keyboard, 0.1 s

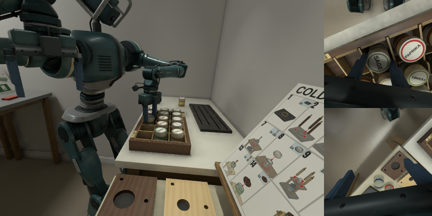R -259 84 362, -1 100 0, 65 0 76, 110. L -44 276 676, 0 100 0, 62 0 78, 48. Base. Camera 347, 2 32 95, 100 -5 0

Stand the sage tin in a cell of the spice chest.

L> z12
